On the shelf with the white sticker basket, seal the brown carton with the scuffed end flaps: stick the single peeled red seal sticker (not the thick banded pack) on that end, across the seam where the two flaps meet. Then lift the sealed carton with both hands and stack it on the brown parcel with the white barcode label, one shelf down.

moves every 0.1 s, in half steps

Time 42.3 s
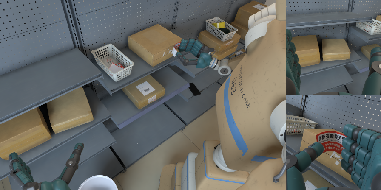C549 R561677490408486537540473588039t500465678i543530683m514530683r486530683l457530683e674626442 L426658315469512594595497532156t500597680i543407683m514407683r486407683l457407683e530646253

R500538498465506493500
R500536498469504492500
R500532498473504491500
R502518499485502494500t500499500
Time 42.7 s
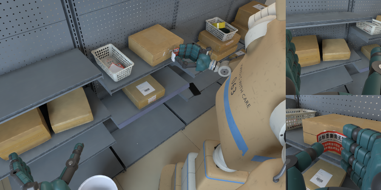C549 R561685490409501543542493590037t500466678i543529682m514529682r486529682l457529682e675627440 L426658316469512594595497532156t500597680i543407683m514407683r486407683l457407683e530646253

Ri500501500m500501500r500501500l500501500
hold
Rt500499500
hold
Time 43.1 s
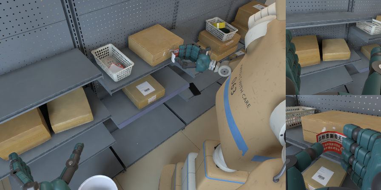C549 R561686490410502542542494590039t500465678i543530683m514530683r486530683l457530683e675627440 L426658316469512594595497532156t500597680i543407683m514407683r486407683l457407683e530646253

Rt500501500l500499500
R500498500i500499500m500499500r500499500
R497500503
hold
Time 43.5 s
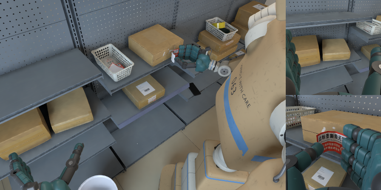C549 R560686490409502542542494590038t500466678i543529682m514529682r486529682l457529682e675627440 L426658315469512594595497532156t500597680i543407683m514407683r486407683l457407683e530646253

hold
R502496499
Rt500499500i500501500m500501500r500501500l500501500
Rt500498500
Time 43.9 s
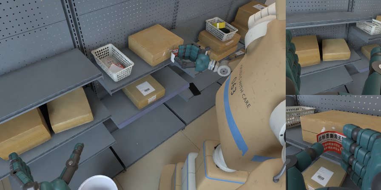C549 R560686490409502542542494590037t500466678i543529682m514529682r486529682l457529682e674627441 L426658316469512594595497532156t500597680i543407683m514407683r486407683l457407683e530646253

R494496499500502500500t500496500i500502500m500502500r500502500l500502500
R484496500500504500500t500494501i500502500m500502500r500502500l500502500
R478496505500506500500t500494501i500502500m500502500r500502500l500502500
R481496512500506500500t500495501r500502500
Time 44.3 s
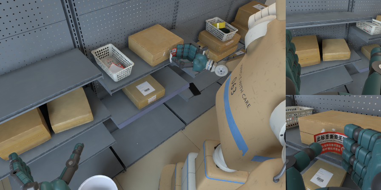C549 R556686492411503545545494589045t500461679i543532683m514532683r486532683l457532683e673629441 L426658315469512594595497532156t500597680i543407683m514407683r486407683l457407683e530646253

R484496513500504500500i500502500m500502500l500502500
R487498511500504500500t500497500
R489498510
R490496508
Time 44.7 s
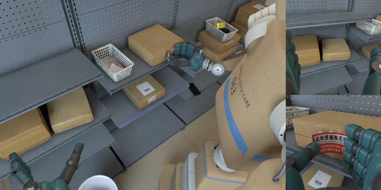C549 R553687495412503547547494588049t500458679i543533683m514533683r486533683l457533683e671631442 L426658316469512594595497532156t500597680i543407683m514407683r486407683l457407683e530646253

R493496502t500498500
hold
R500496498502502500500
hold
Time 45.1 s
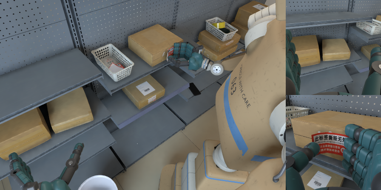C549 R552687495412502548548494588050t500457679i543533683m514533683r486533683l457533683e670632443 L426658316469512594595497532156t500597680i543407683m514407683r486407683l457407683e530646253

hold
R498496501
R497496505
R497496503r500500501
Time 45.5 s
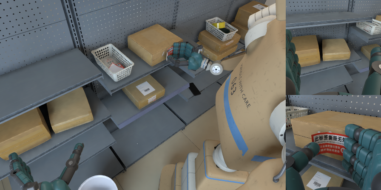C549 R552687496412502548548494588051t500457679i543533683m514533683r486533683l457533683e669632443 L426658316469512594595497532156t500597680i543407683m514407683r486407683l457407683e530646253

hold
hold
R500496502
R497496503
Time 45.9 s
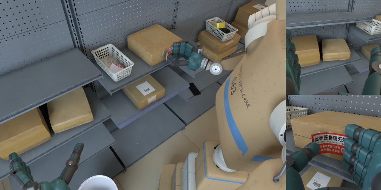C549 R551687496412502548548494588051t500457679i543533683m514533683r486533683l457533683e669632443 L426658316469512594595497532156t500597680i543407683m514407683r486407683l457407683e530646253

hold
hold
hold
R500496500
R497496503
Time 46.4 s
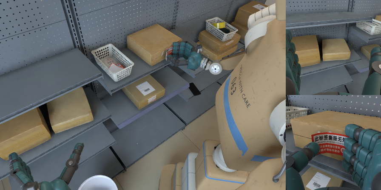C549 R551687497412502548548494588051t500457679i543533683m514533683r486533683l457533683e669632444 L426658316469512594595497532156t500597680i543407683m514407683r486407683l457407683e530646253

hold
hold
hold
hold
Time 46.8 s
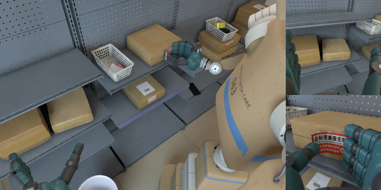C549 R551686497412502548548494588050t500457679i543532682m514532682r486532682l457532682e668632444 L426658315469512594595497532156t500597680i543407683m514407683r486407683l457407683e530646253

R499496504
R497496503
R491496502501514502500t500500501i500503501m500503501r500503501l500503501
R486498499501528502500i500507501m500507501r500507501l500507501
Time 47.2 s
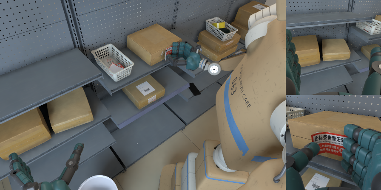C549 R550686497416502554554494584049t500456680i543531682m514531682r486531682l457531682e668634443 L426658315469512594595497532156t500597680i543407683m514407683r486407683l457407683e530646253

R482498498503534503500t500499501i500510501m500510501r500510501l500510501
R481498501504534501500t500500501i500508501m500509501r500509501l500509501
R483498504504532501500t500497500i500509501m500511501r500511501l500511501
R484500506501530502500t500498500r500511501l500511501
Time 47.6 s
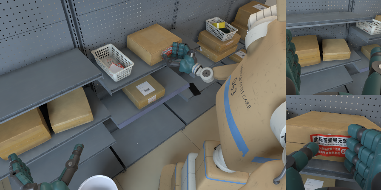C549 R547686496432500574573493567060t500454680i543540683m514540683r486540683l457540683e663646431 L426658315469512594595497532156t500597680i543407683m514407683r486407683l457407683e530646253

R490500508501520502500m500508501r500510501l500510501
R494500509502510500500t500499500m500506501
Rm500501500r500504500l500504500
Rm500499500r500501500l500502500
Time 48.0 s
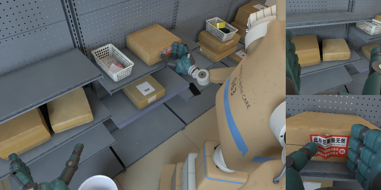C549 R545687497438500579578493562067t500453680i543545684m514545684r486545684l457545684e659652427 L426658315469512594595497532156t500597680i543407683m514407683r486407683l457407683e530646253

Rt500502500i500499500r500499500l500501500
Rt500505500i500498500m500498500r500498500l500498500
R501498504t500506500i500498500m500498500
R503498503500494500500t500503500i500499500m500499500r500499500l500499500
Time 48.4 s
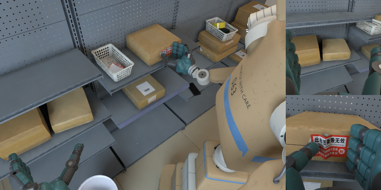C549 R546687497438500578578493562062t500456680i543544683m514544683r486544683l457544683e659651427 L426658315469512594595497532156t500597680i543407683m514407683r486407683l457407683e530646253

R506498501500488500500t500499500i500501500m500501500r500501500l500501500
R504500499500488500500t500489500i500508500m500508500r500508500l500508500
R500500498500492500500t500487500i500510500m500511500r500511500l500511500
R499500498m500509500r500511500l500511500
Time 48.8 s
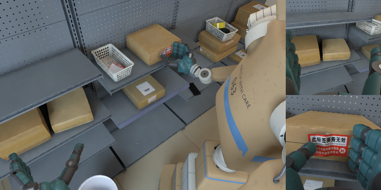C549 R546687496433500574574493567077t500448681i543551683m514551683r486551683l457551683e661649429 L426658315469512594595497532156t500597680i543407683m514407683r486407683l457407683e530646253

R499498498m500506500r500509500l500509500
hold
Rm500502500r500505500l500505500
R501498502
Rr500503500l500503500
R502498500
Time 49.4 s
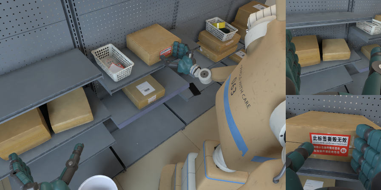C549 R545687496433500574574493567086t500444680i543555683m514555683r486555683l457555683e661649428 L426658315469512594595497532156t500597680i543407683m514407683r486407683l457407683e530646253

R506498491500494500500m500499500
R507498479500490500500r500502500l500502500
R488496458497484503500m500498500r500499500l500499500
R463494443495480505500
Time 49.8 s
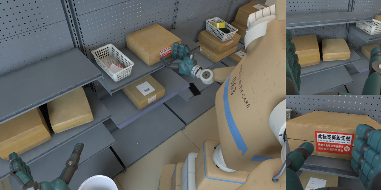C549 R545687491428500569569495572086t500443680i543556683m514556683r486556683l457556683e663648426 L426658316469512594595497532156t500597680i543407683m514407683r486407683l457407683e530646253

R454494452497486503500r500498500l500498500
R457496467500494502500
R467496490
R481496510
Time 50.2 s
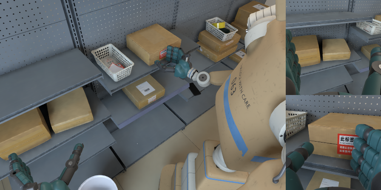C549 R535686484424500565565497576085t500443680i543554683m514554683r486554683l457554683e659653422 L426658315469512594595497532156t500597680i543407683m514407683r486407683l457407683e530646253

hold
hold
R504498493
R501498480
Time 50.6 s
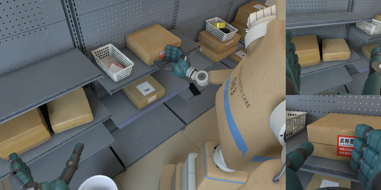C549 R535686485424500565565497576084t500443680i543553683m514553683r486553683l457553683e658653423 L426658315469512594595497532156t500597680i543407683m514407683r486407683l457407683e530646253

R488498472
R474498471
R474498487
R483498504
